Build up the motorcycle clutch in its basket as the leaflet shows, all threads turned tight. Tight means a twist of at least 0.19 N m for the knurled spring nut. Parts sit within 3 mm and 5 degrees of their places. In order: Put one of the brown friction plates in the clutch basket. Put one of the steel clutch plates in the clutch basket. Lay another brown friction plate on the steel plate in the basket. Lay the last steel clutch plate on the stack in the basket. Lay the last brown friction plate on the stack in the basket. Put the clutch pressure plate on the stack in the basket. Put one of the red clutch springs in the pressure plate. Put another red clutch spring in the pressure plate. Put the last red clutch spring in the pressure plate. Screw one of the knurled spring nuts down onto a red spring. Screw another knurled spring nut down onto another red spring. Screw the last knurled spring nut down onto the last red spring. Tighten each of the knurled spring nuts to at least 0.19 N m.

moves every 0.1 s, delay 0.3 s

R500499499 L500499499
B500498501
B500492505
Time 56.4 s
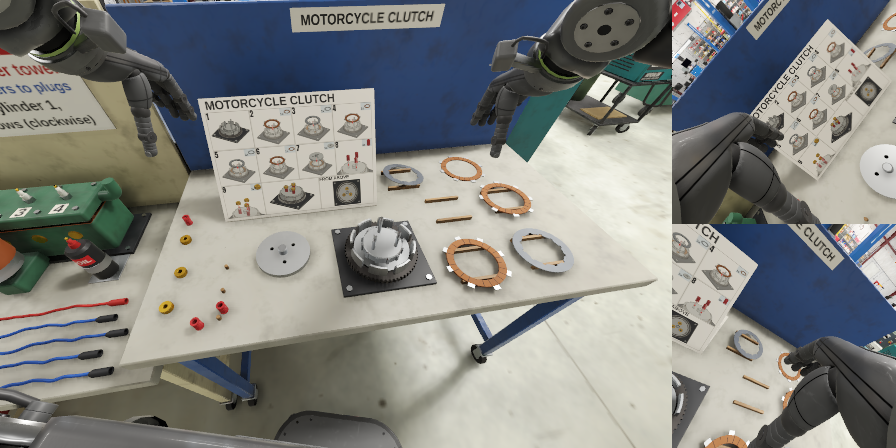C549 R563552345500600500510500600081t513490603i518589604m503590605r489590602l476588586e612514265 L445545333500600500490500400081t513510603i518411604m503410605r489410602l476412586e391507254

B500483510
B501474516
B501466520
B502459524
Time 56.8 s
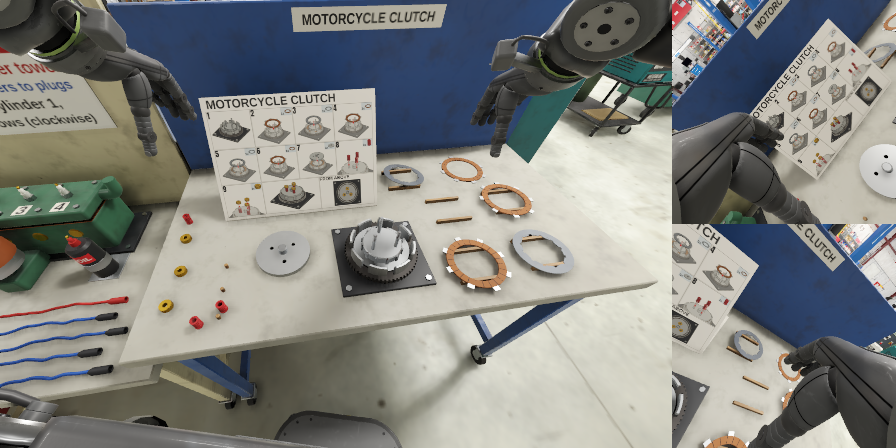C549 R564552345501600500510500600081t513490603i518589604m503590605r489590602l476588586e613514265 L445545333501600500490500400081t513510603i518411604m503410605r489410602l476412586e392507254

B502453528
B502448532
B502443534
B503439536
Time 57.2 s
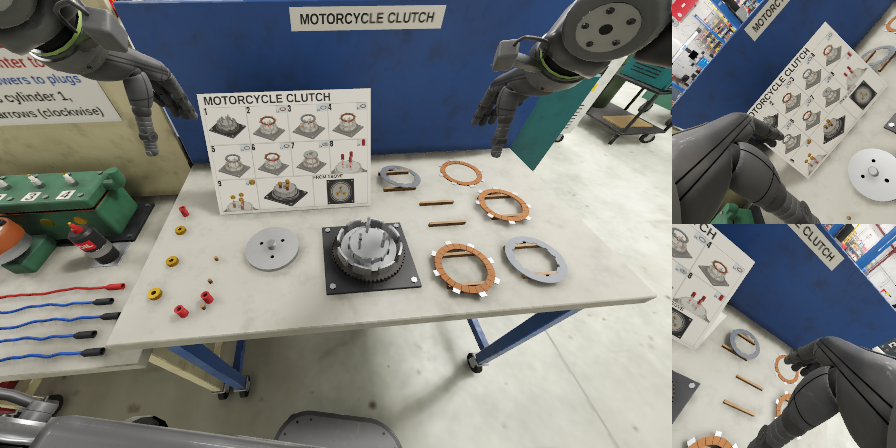C548 R564552345500600500510500600081t513490603i518589604m503590605r489590602l476588586e612514265 L445545333500600500490500400081t513510603i518411604m503410605r489410602l476412586e391507254

B504436538
B504434540
B503433540
B503433540
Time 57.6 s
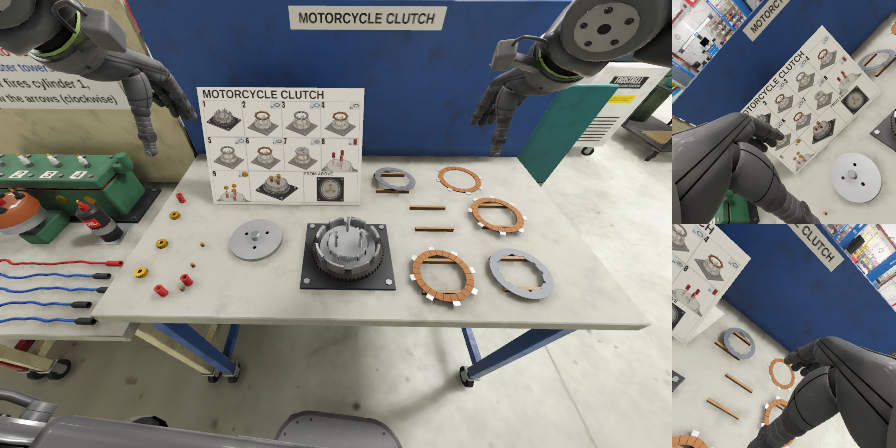C548 R564552345500600500510500600081t513490603i518589604m503590605r489590602l476588586e612514265 L445545333500600500490500400081t513510603i518411604m503410605r489410602l476412586e391507254

B503435539
B503438537
B503442535
B503446532
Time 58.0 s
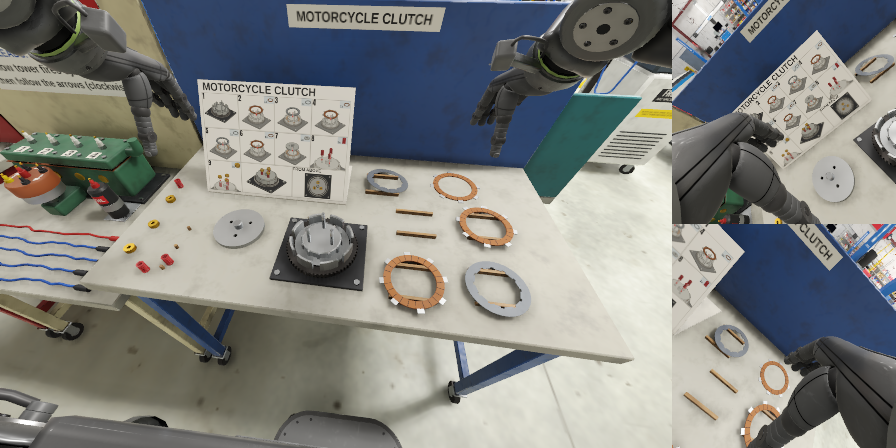C548 R563552345500600500510500600081t513490603i518589604m503590605r489590602l476588586e612514265 L445544333500600500490500400081t513510603i518411604m503410605r489410602l476412586e391507254

B502452529
B501458525
R498499498 B501465521
B501473517
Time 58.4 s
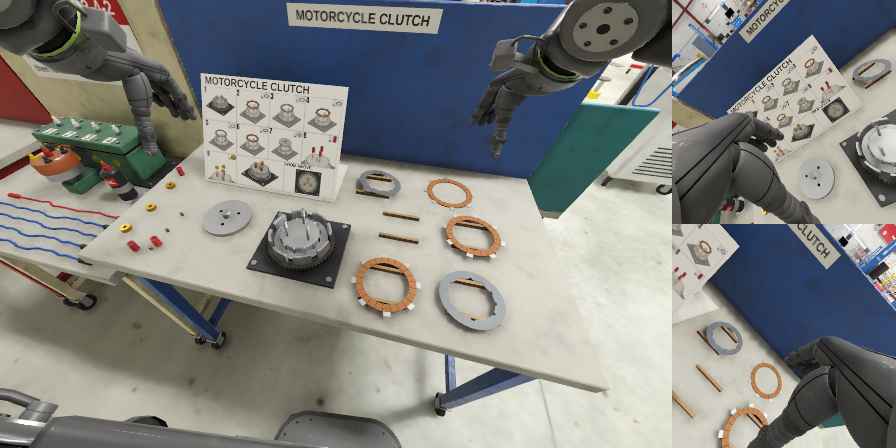C549 R563553345500600500510500600081t513490603i518589604m503590605r489590602l476588586e611514265 L445544333500600500490500400081t513510603i518411604m503410605r489410602l476412586e390507254

B501481512
B500489506
hold
L498500498
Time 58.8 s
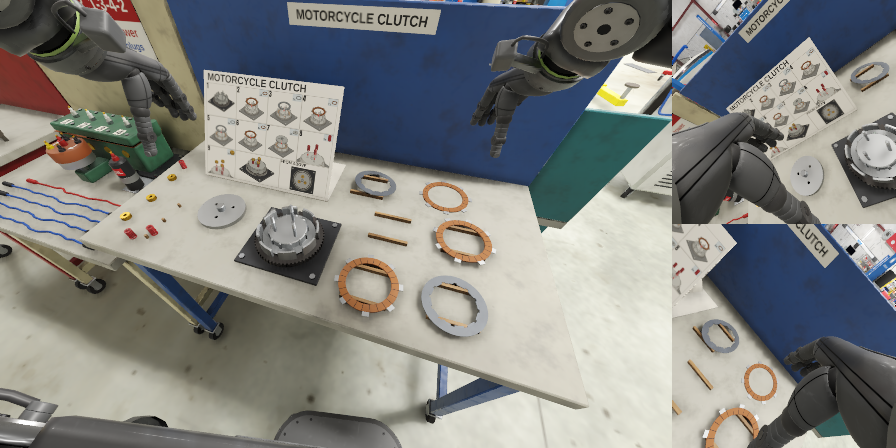C548 R563553345500600500510500600081t513490603i518589604m503590605r489590602l476588586e611514265 L444544333500600500490500400081t513510603i518411604m503410605r489410602l476412586e390507254

hold
hold
hold
hold
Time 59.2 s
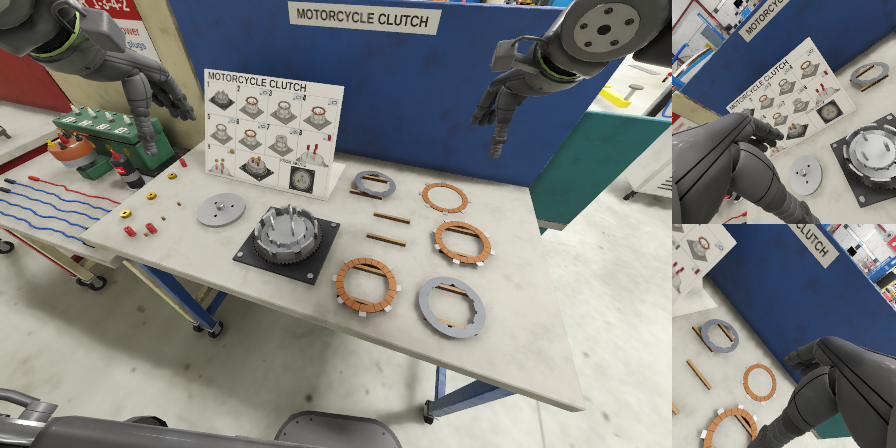C548 R564552345500600500510500600081t513490603i518589604m503590605r489590602l476588586e612514265 L445545333500600500490500400081t513510603i518411604m503410605r489410602l476412586e391507254

Lm500503500
Li498500500m500520498r500513501l500504502
Li496500500m501543484r500537494l502524506
Li496500500m502547463r502553471l505549493
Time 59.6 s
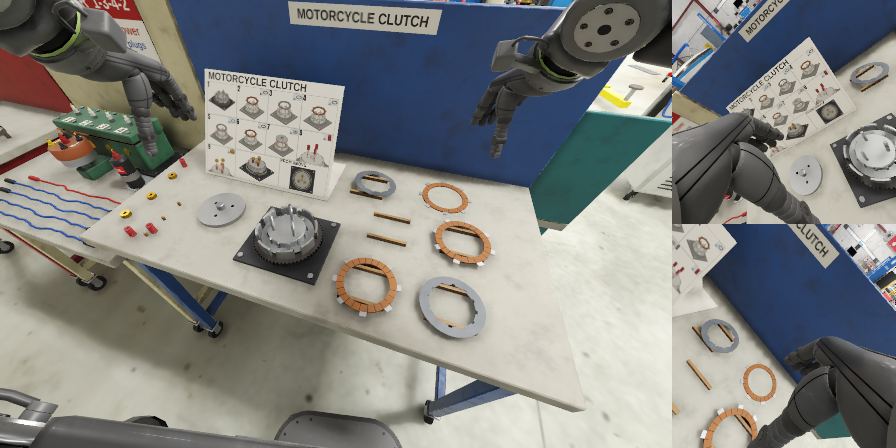C549 R563553345500600500510500600081t513490603i518589604m503590605r489590602l476588586e612514265 L445545333500600500490500400081t513510603i518411604m503411605r489410602l476412586e391507254

Li497500500m501531463r502542456l506550469
Lm501512476l504530460
Ll501508473
Lm500501495l500500490
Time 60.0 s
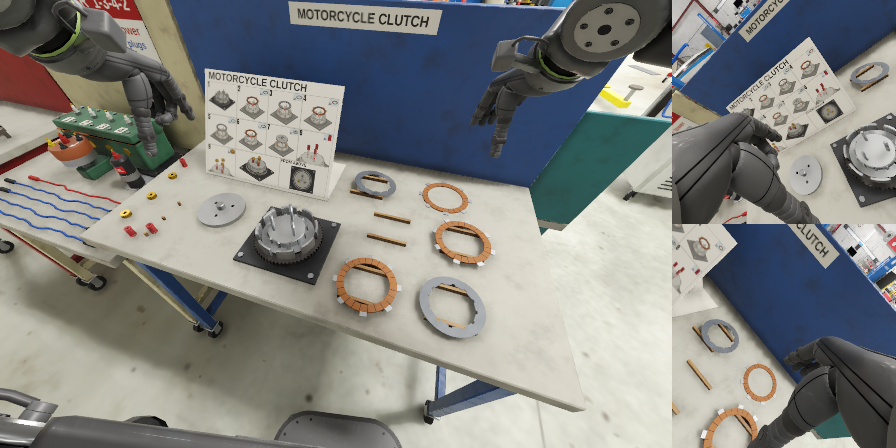C549 R563552345500600500510500600081t513490603i518589604m503590605r489590602l476588586e612514265 L445545333500600500490500400062t513510603i514411604m505461574r491463577l481460580e391507254

Lr500500498
Rm500497500 Lm500500497r500500498l501500498
Ri498500500m500480498r500487501l500496502
Ri496500500m501457483r500463494l502476506 Lr500500498
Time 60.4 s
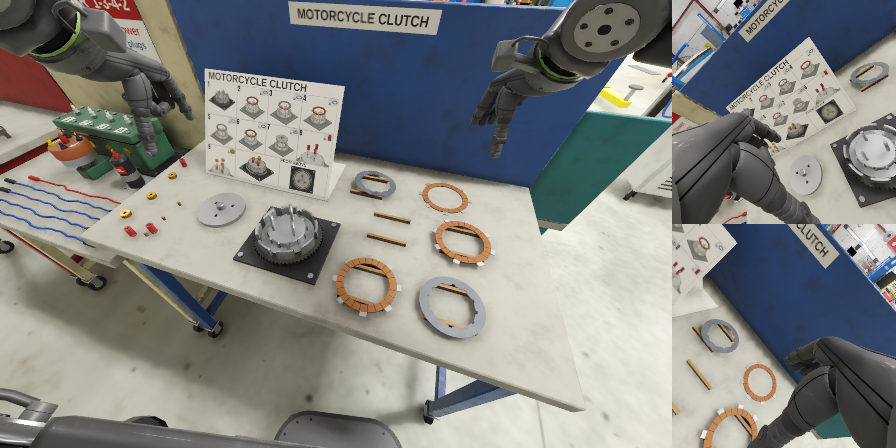C549 R563552345500600500510500600081t513490603i518589604m503590605r489590602l476588586e612514265 L445545333500600500490500400061t513511603i513411604m505463563r491467559l482468553e391507254

Ri495500500m502453463r502447471l505451493 Ll500500499
Rm501469463r502458456l506450469
Rm501488476r502482463l504470462 Lr500499499
Rr501496482l501492471 Ll500499499
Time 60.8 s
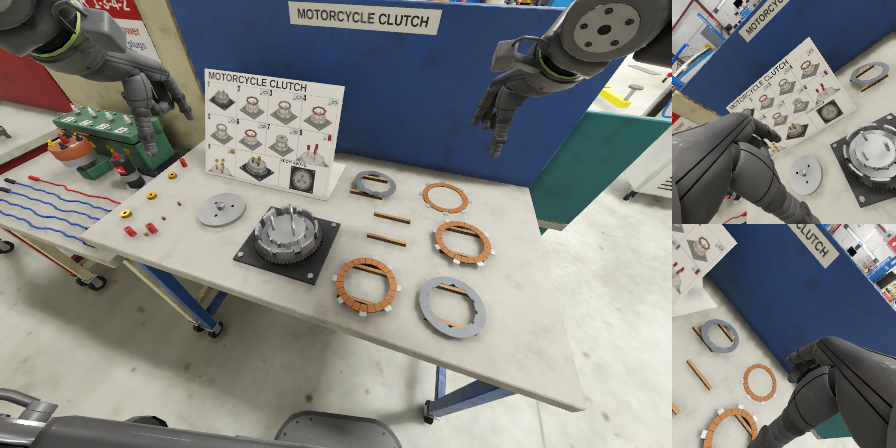C549 R563552345500600500510500600066t513490603i514589604m504548589r489553596l478563591e612514265 L445545333500600500490500400061t513511603i513411604m505463563r491467557l482468551e391507254

Rm500499495
Rr500500496
Rl501501498 L499499499
L495499499501498499500
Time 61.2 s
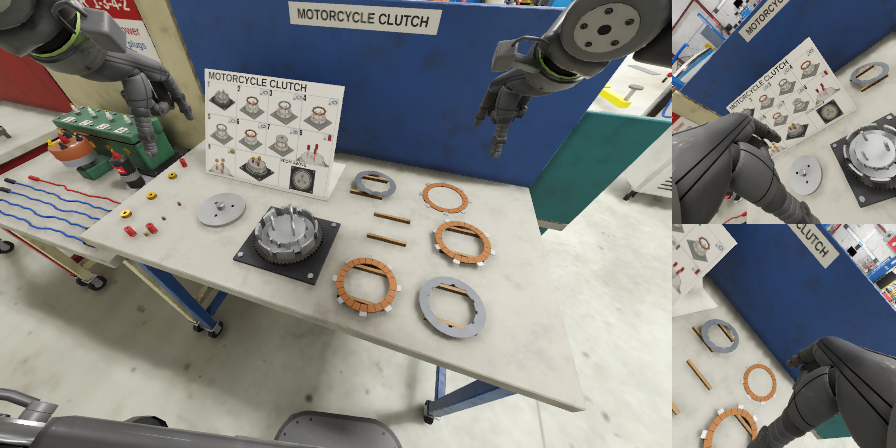C549 R563552345500600500510500600060t513489603i513587604m505536565r492533559l482532552e612514265 L445545333500600500490500400061t513511603i513411604m505463563r491466556l482467550e391507254

Rr500500499 L487498498501496498500e495505494
L479498498501494497500e492508489
L472498497502492495500e489512485
L467500497502490494500e486517483
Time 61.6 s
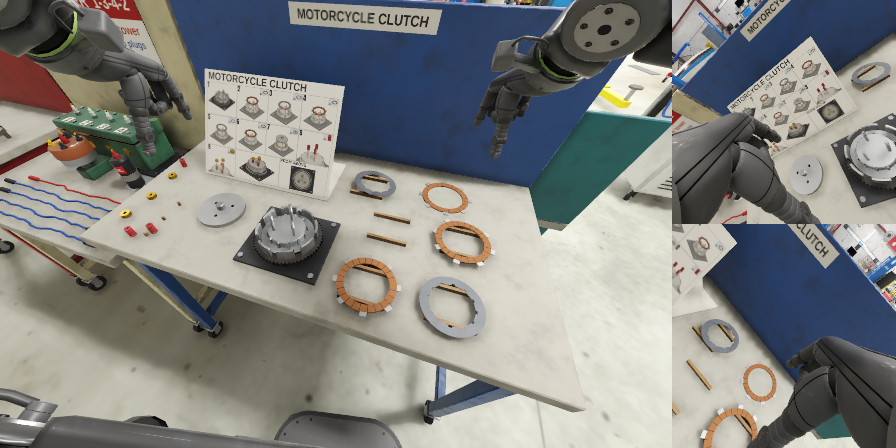C549 R563553345500600500510500600060t513489603i513587604m505537562r492534556l482533551e612514265 L443544333501600500492500400061t513511603i513411604m505463563r491466556l482467550e390508253

L463503496502489492500e484523482
L462507495501488490500e483528482
L463512495501489489500e483533484
L467517496500490488500
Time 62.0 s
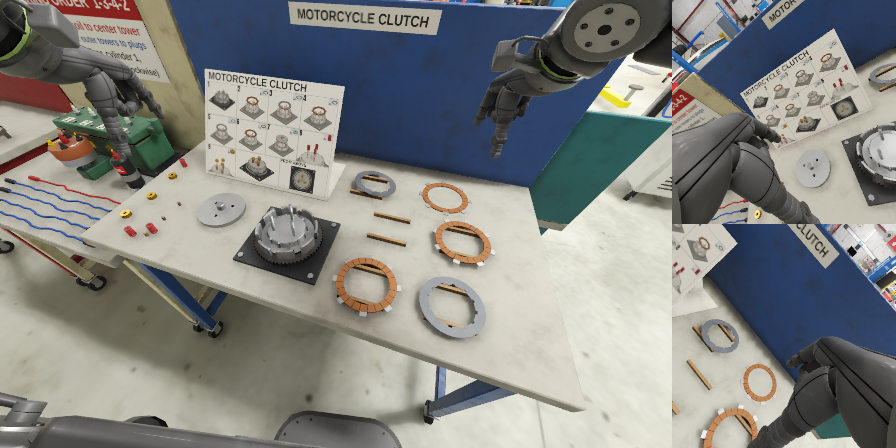C548 R563552345500600500510500600060t513489603i513587604m505537562r492534556l482533550e612514265 L432545332509600503504503400061t513511603i513411604m505463563r491466556l482467550e385515247

L474522498499492487500
L485526502498494486500e486545502
L497528505498497487500e489546510
L510528509497500488500e492546520
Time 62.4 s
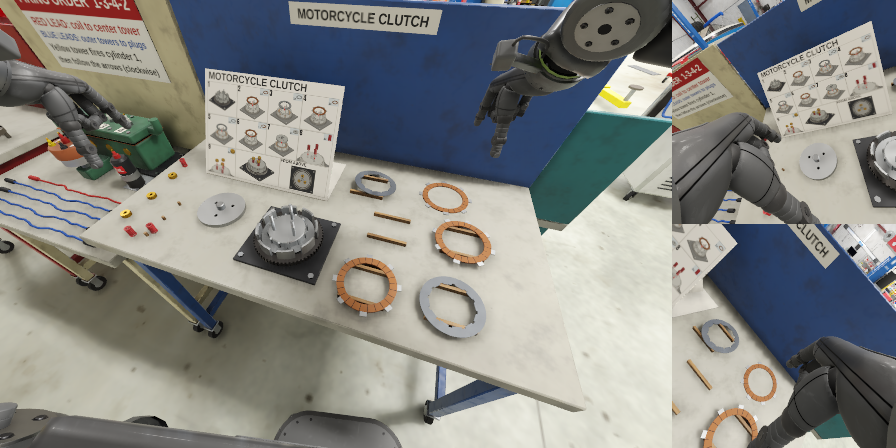C548 R564552345500600500510500600060t513489603i513587604m505537562r492534556l482533550e612514265 L420550332524597506517502401061t513511603i513411604m505463563r491466556l482467550e378529242

L522526512497504490500e496541529
L533522515497507493500
Re499500501 L542518516498509496500e506527543
Re500500501 L548513516498510500500e510516546
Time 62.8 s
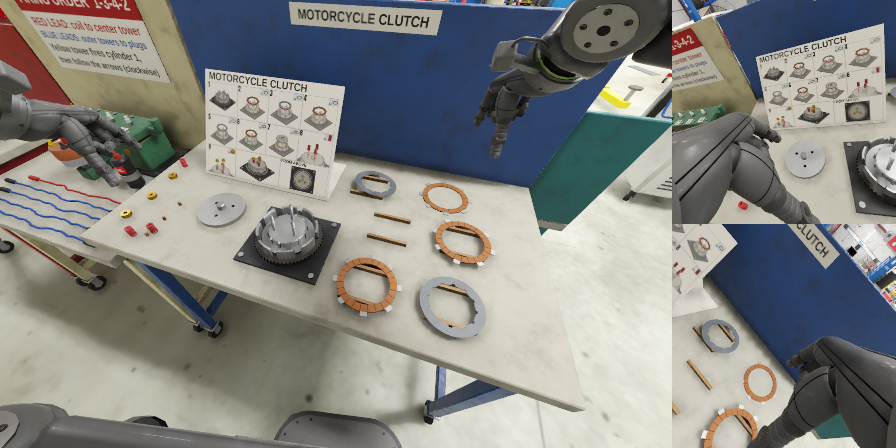C548 R564552345500600500510500600060t513489603i513587604m505537562r492534556l482533550e612514265 L422560335540592503518495402061t513511603i513411604m505463563r491466556l482467550e375545247

Re500501501 L551506514499511504500e513504547
Re500501501 L551502511500512507500e516493545
L547499509502511510500e518486541
L541496507503509512500e518477535
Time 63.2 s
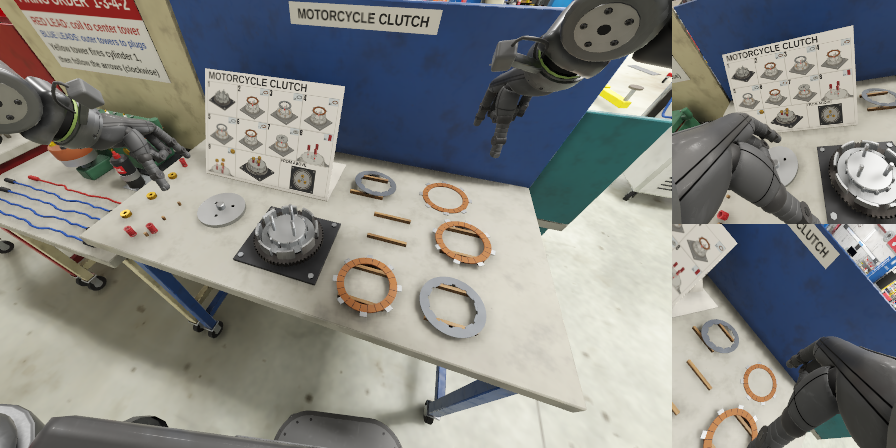C549 R564552345500600500510500600060t513489603i513587604m505537562r492534556l482533550e612514265 L438566341541591495505492400061t513511603i513411604m505463563r491466556l482467550e378552263

L534494505503508514500e519473531
L527493504504506515500e519469525
L520493504504504515500e518470520
L514492503504502514500e516470514
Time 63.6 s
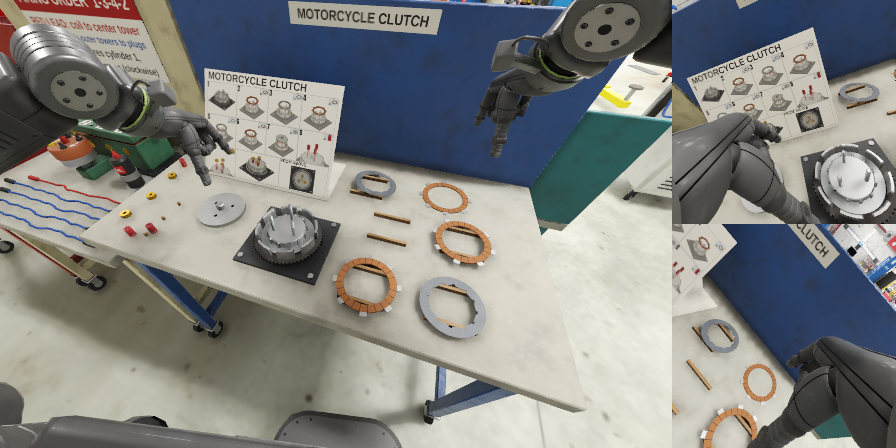C549 R563552345500600500510500600060t513489603i513587604m505537562r492534556l482533550e612514265 L453565344527596493494494400061t513511603i513411604m505463563r491466556l482467550e384545276

L509492502504501512500e514474510
L505493502504501511500e511477506
L503494501504501509500e509482504
L501495501503500506500e506487502
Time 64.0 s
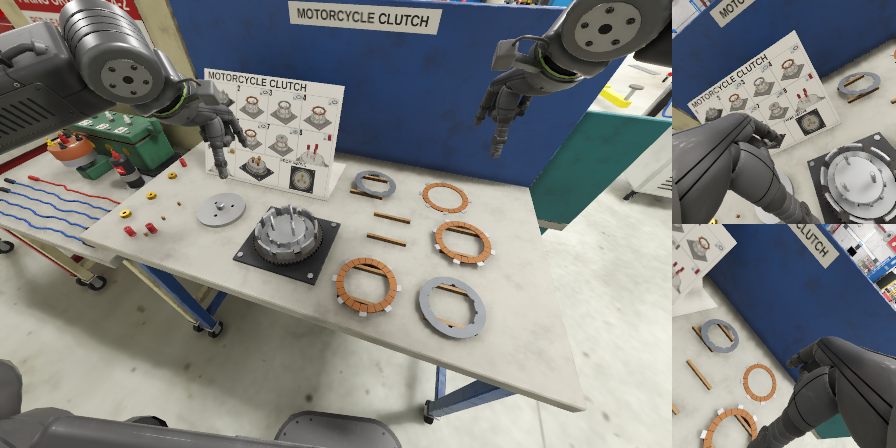C549 R563552345500600500510500600060t513489603i513587604m505537562r492534556l482533550e612514265 L458563346509600496491497400061t513511603i513411604m505463563r491466556l482467550e390534282

hold
hold
hold
hold
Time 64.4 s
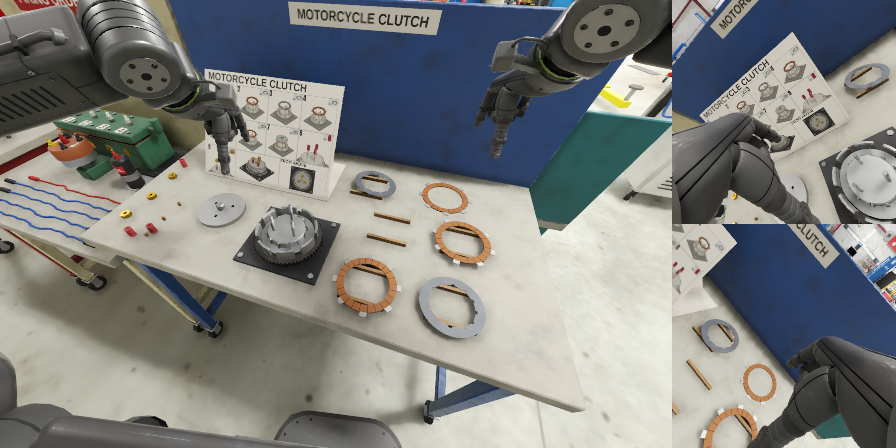C549 R563553345500600500510500600060t513489603i513587604m505537562r492534556l482533550e612514265 L459562347500600500490500400061t513511603i513411604m505463563r491466556l482467550e392529283

hold
L500499498
L500499497
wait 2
L500499499
hold
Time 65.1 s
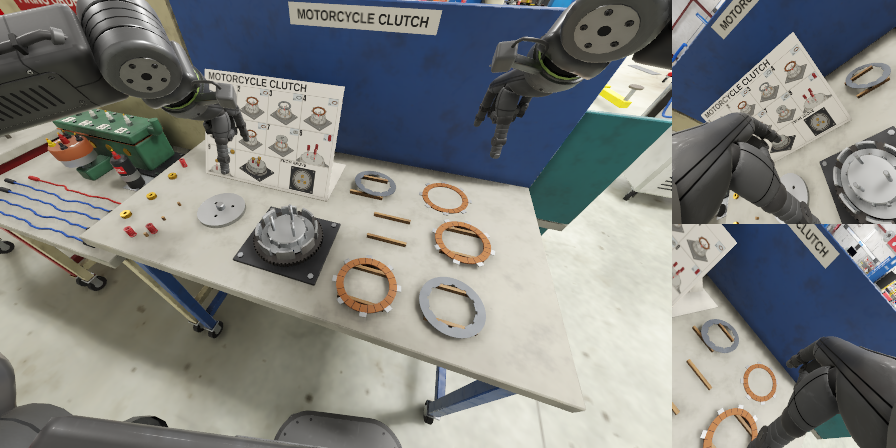C549 R563553345500600500510500600060t513489603i513587604m505537562r492534556l482533550e612514265 L459562346500600500490500400061t513511603i513411604m505463563r491466556l482467550e392529283

hold
R506508497500502501500t500505501i500495501 L518507500500502499500t500495501i500504501e511489507
R512518496500503503500t500510501i500489501 L536515501500503498500t500490501i500510501e521480514
R518526495501505504500t500512501i500488501 L551521502499505497500t500488501i500512501e530479522
R521529496501505504500t500513500i500492499 L556523503499505496500t500487500i500513500e534487528
R520530495501505504500t500512500i500492499 L558525503499506496500t500488500i500513500e536495531
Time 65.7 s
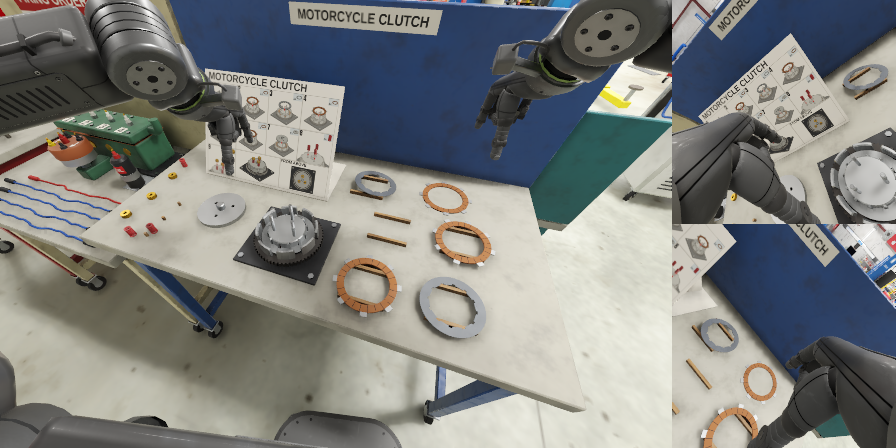C549 R565555344499600500512500599052t513494604i513582606m505537562r492534556l482533550e614516264 L465564347502600500489500401054t513506604i513416605m505463563r491466556l482467550e396526285

R519530495501505504500t500503500i500499500 L558526502500506496500t500497500i500504500e538504533
R519529495501506504500t501514499i501487499m500500498r500500498l500500498 L558525502500506495500t500486499i500515499m500500498r500500498l500500499
R519529494501506504500t500504500i500496500m501500500r500499500l500499500 L559525502500505495500t500496500i500503500m501500500r501500500l500501500
R519529494501505504500 L559525503499505495500t500489499i500511499m500500499r500500499l500500499
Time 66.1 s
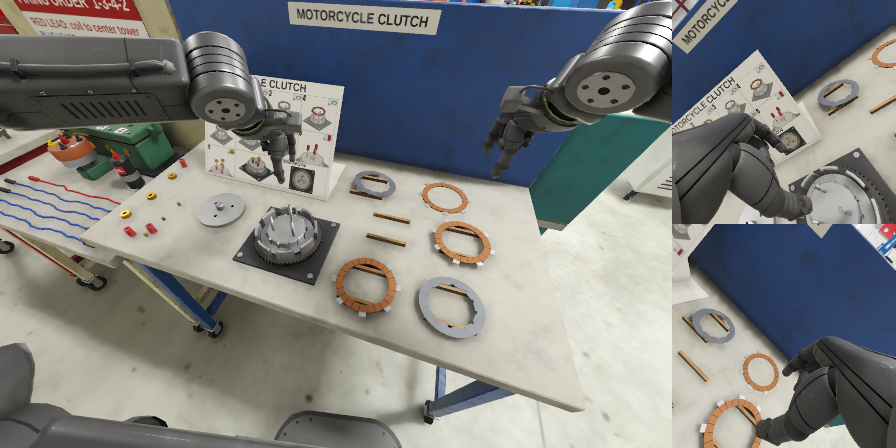C549 R572566343493600501518500598033t513508604i513571605m505537562r492534556l482533550e619522260 L485573348505600498482499402033t513492604i513431605m505463563r491466556l482467550e408522295

R519529495501505504500m500500501r500500501l500500501 L559526503499506495500t500502500i500496500m500500501r500500501l500500501
R520530495501505504500e512524491 L558525503499506495500e546513522
R519530495501506504500 L558525503500506495500
R519529494501506504500 L558525503500505495500
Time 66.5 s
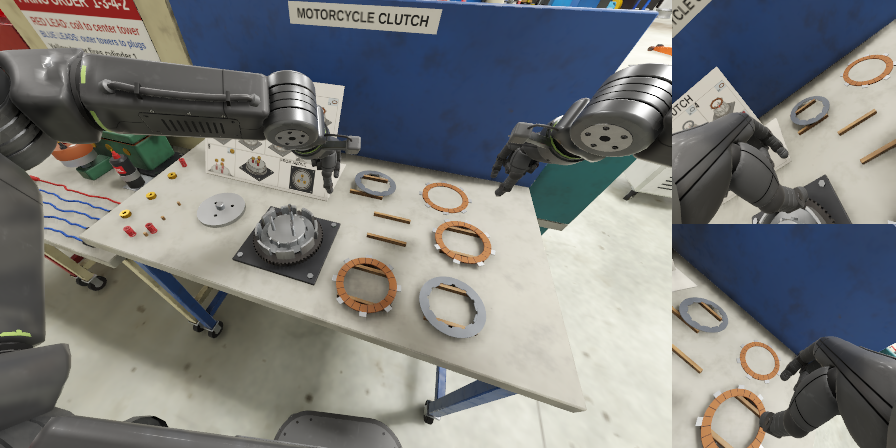C549 R579577342488599503525500597027t513512604i513566605m506536562r492533556l482532550e624530256 L506582350510599496475499403020t513484604i513439605m505464562r492466555l482467549e424526306

R519529494502506504500 L558525503499505495500
R518529495502505504500 L558525503499505495500e549523511
R518529495502505503500e506521490 L558525503499506495500e551525508
R518529495501505503500 L558525503499506495500e552526504
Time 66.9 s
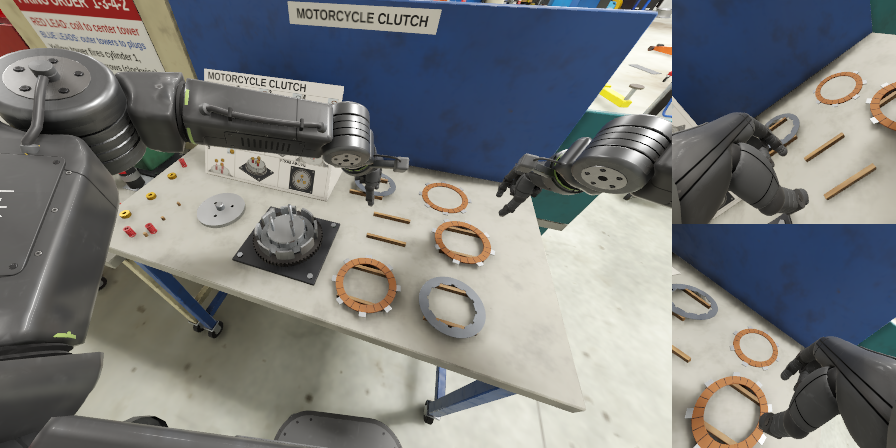C549 R586588340483598505532500595027t513512604i513567605m505537562r492534556l482533550e628538252 L528592351515599494468499405027t513488604i513434605m505463562r492466556l482467550e441532313

R519530495501506503500 L557526503499505495500e553531501
R517533495502505504500 L553529503500505495500e548539498
R514536495502505503500 L546532503500504496500e542547496
R510538496 L531536502500503497500e530551494
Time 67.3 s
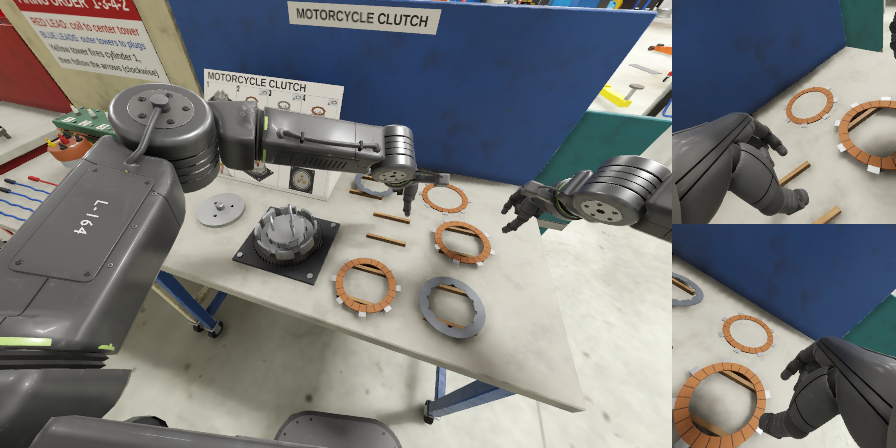C549 R593600339479597508538500592027t513512604i513567605m505537562r492534556l482533550e630545247 L549601353519598490462498408027t513488604i513434605m505463562r492466556l482467550e460541315

R505535498501502501500e500512505 L517535501e519548494
R501524499 L506525500
R499511499
hold
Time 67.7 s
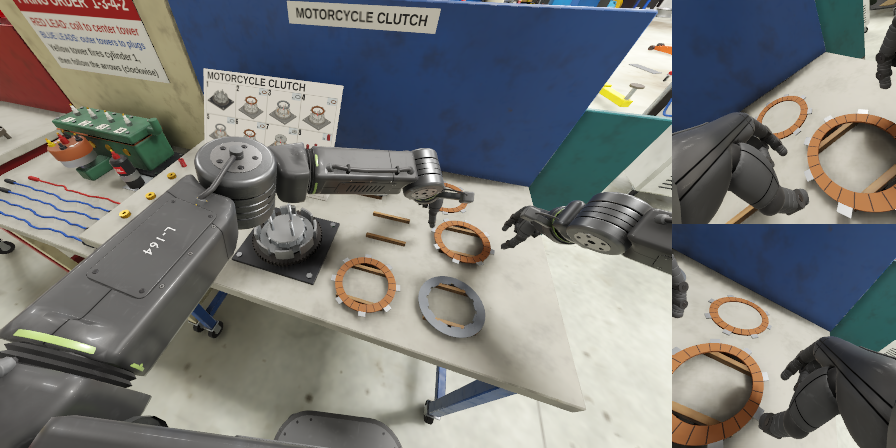C549 R597613338477597511542500591027t513512604i513567605m505537562r492534556l482533550e630549247 L563613354522597488457499410027t513488604i513434605m505463562r492466556l482467550e471558313

L499500499500500499500
hold
hold
hold
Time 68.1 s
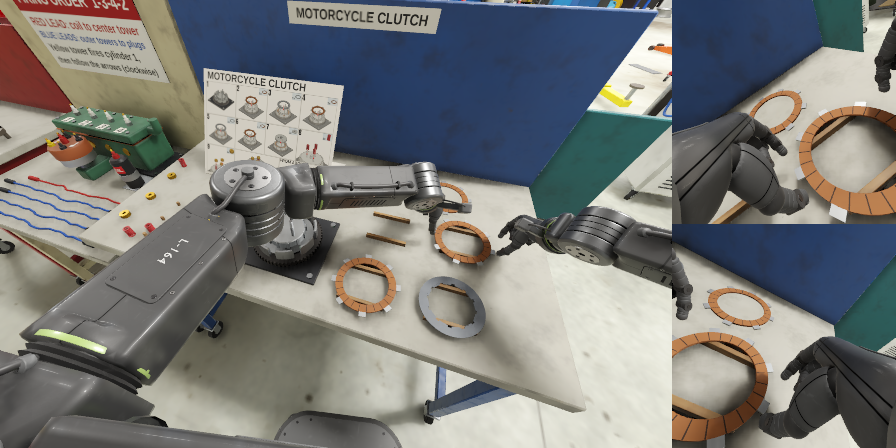C549 R598616338476597511543500590027t513512604i513567605m505537562r492534556l482533550e630550247 L563616354523597489458499409027t513488604i513434605m505463562r492466556l482467550e472561313

hold
R498498499 L498498499
R498498498 L497498499
hold
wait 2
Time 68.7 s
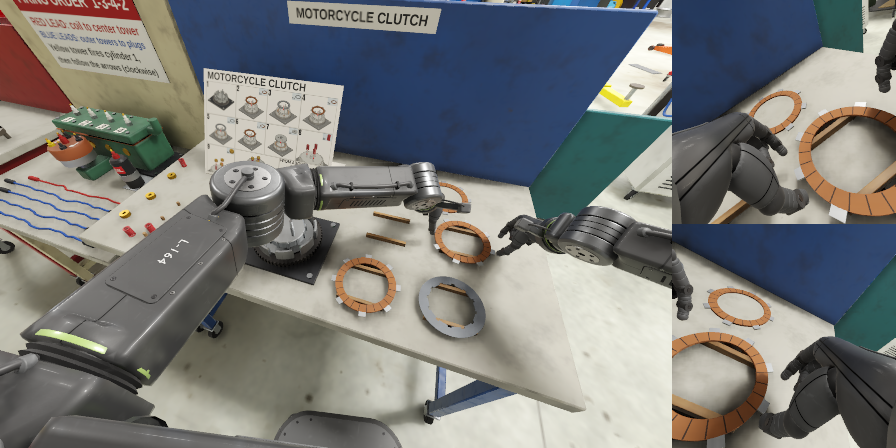C549 R597616338476597511543500590027t513512604i513567605m505537562r492534556l482533550e630550247 L563616354523597488458499409027t513488604i513434605m505463562r492466556l482467550e472561313

R498511499 L499510499e502514497
R498521499 L500520499501501499500e504522496
R497523499 L500522498e503524495
R496516500 L502516497e505518495
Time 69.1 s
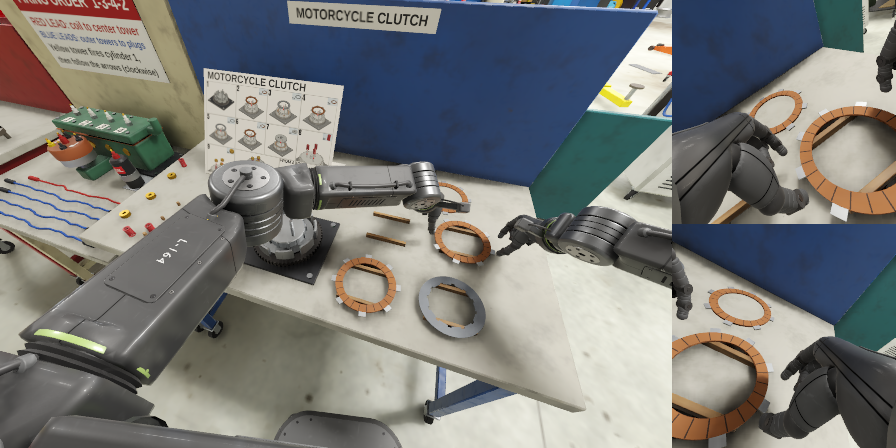C549 R597616338476597511543500590027t513512604i513567605m505537562r492534556l482533550e630550247 L563616354523597489458499409027t513488604i513434605m505463562r492466556l482467550e472563313

R492508502 L505508495e508513495
R489502503 L509503494e511509494
R491499503 L507500495e510506496
R494496501 L503496497
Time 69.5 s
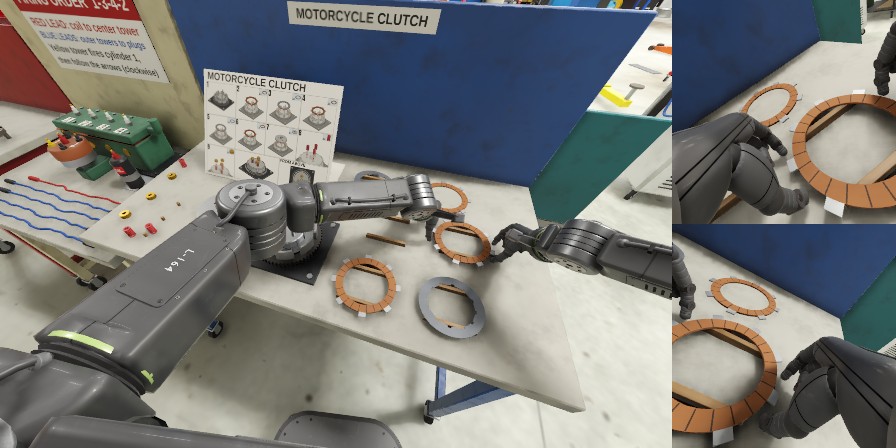C549 R596624338476597511543500590027t513512604i513567605m505537562r492534556l482533550e629552250 L564624354524597489457500410027t513488604i513434605m505463562r492466556l482467550e473570311

R495487500 L499487497
R491476500500500500500i501499500 L494476497i500501501
R479468500t502501500 L481468498500500500500
R465465501500499500500 L466465498500499500500t502499501
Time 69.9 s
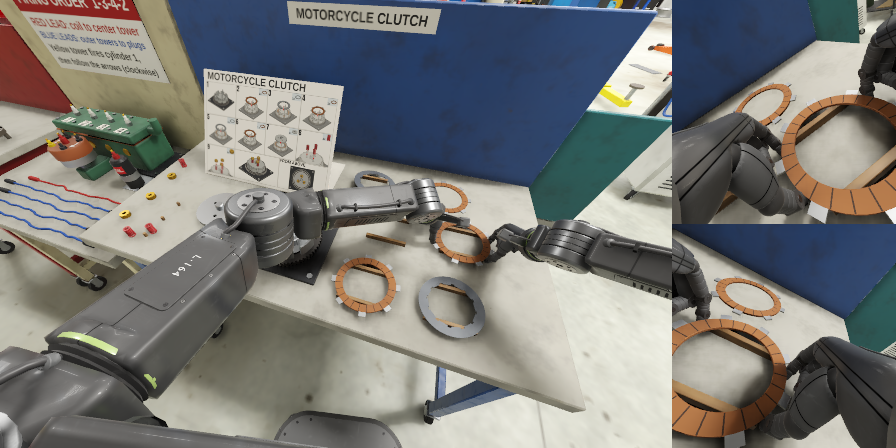C549 R594624339477597511543500590028t511511604i512567605m505537562r492534556l482533550e629552251 L566624353523597489457500410028t511488604i512433605m505463562r492466556l482467550e474570310

R453466502t503502500 L455467498
R448469501500498500500 L449469499500499500500t503499501i502502500e449484509
R446471501500498500500i501498500 L447471499499499500500t503499500e449483506
R445473501500498500500t504502500 L447473498499499500500e448484502
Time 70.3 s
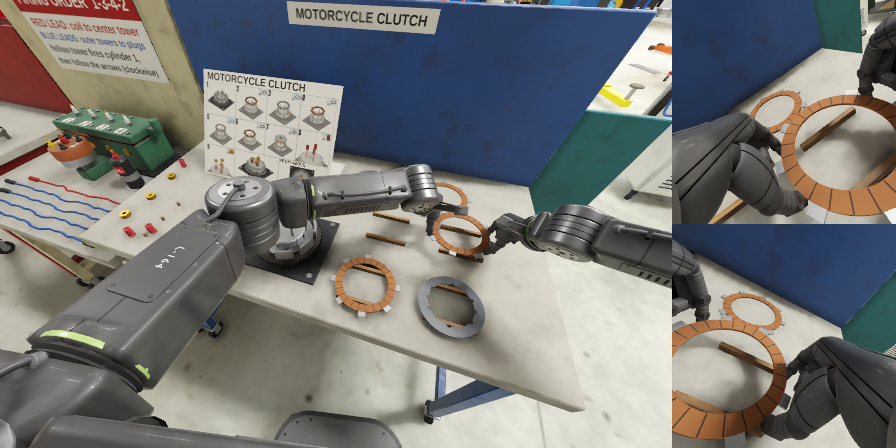C549 R586613339477597511543500590028t511511604i512567605m505537562r492534556l482533550e628548254 L558613353524597490458501409028t511489605i512433606m505463562r492466556l482467550e462565314

R444477501500498500500 L446476497499499500500t503498500e450486499
R442480501500498500500t504503500 L444481497t503498500
R441486501500498500500e471485541 L442486498500499500500
R439490501500498500500t505503500e467486542 L441490498500499500500t504499499
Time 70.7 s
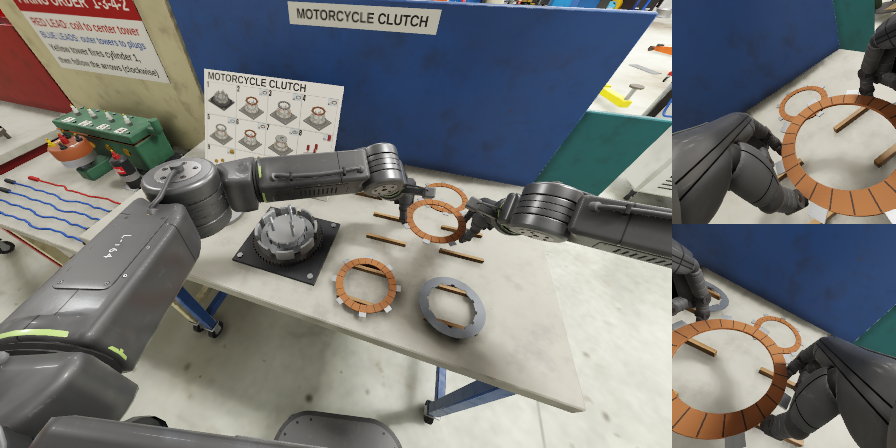C549 R568603340477597511541500591028t511511604i512567605m505537562r492534556l482533550e623544265 L539603353524597490460501409028t512489605i512433606m505463562r492466556l482467550e443560315

R439493501500498500500e462488542 L441493498499498500500
R439494501500498500500i502498500e460490540 L441494498i502503499
R439495501500498501500e454482537 L441495498499499500500
R439495501500498501500t505503501e450481534 L441495497500499501500
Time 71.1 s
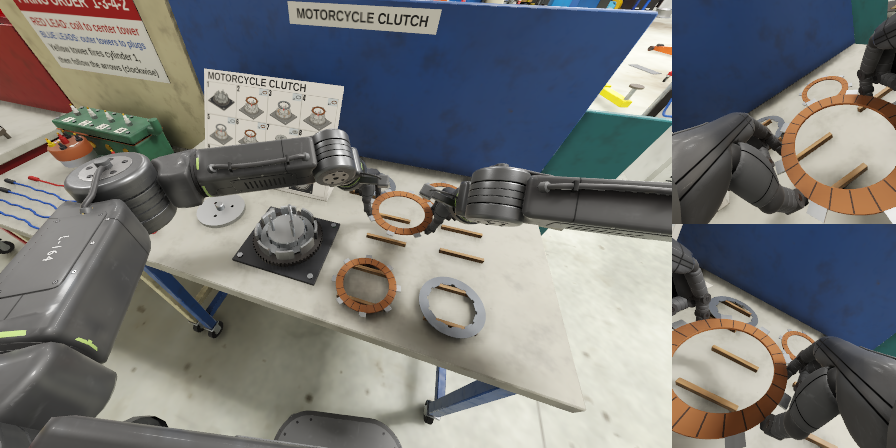C549 R547599340477597510539500592028t512512604i512567605m505537562r492534556l482533550e612539280 L519599353524597491461501408027t512488604i512433606m505463562r492466556l482467550e424558311

R439494501500498500500i501498500e445477530 L442495497500498501500i501502500
R440494501500497500500e445482526 L442495497t504498501
R442495501e444482521 L444496497499499500500
R444496501501498501500e444484516 L446496498499499500500
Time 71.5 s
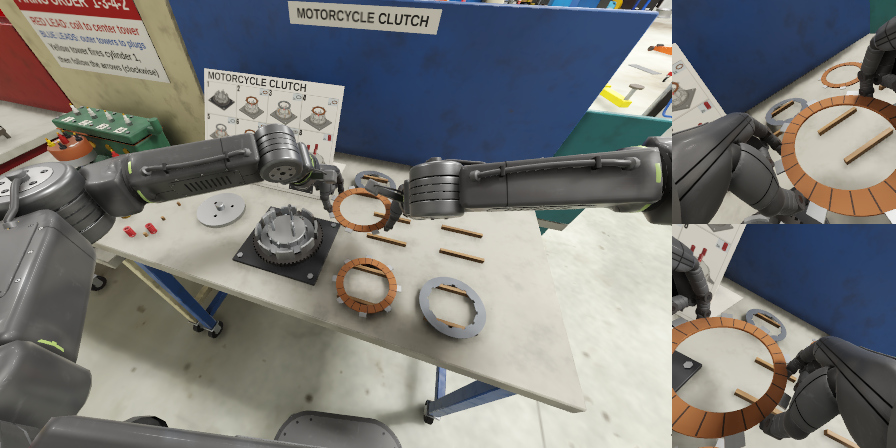C549 R526597341476597509537501593028t512511605i513567605m505537562r492534556l482533550e594532292 L497597352524597491463501407027t512488604i513434605m505463562r492466556l482467550e406557301

R446497501501498500500t505503499e448489513 L448497498500498500500
R448498501e451499512 L451498498500498500500
R453501501500497501500t505503499e457506511 L455502497500498500500i501502501
R459507501500497501500e464510509 L461508497500497500500
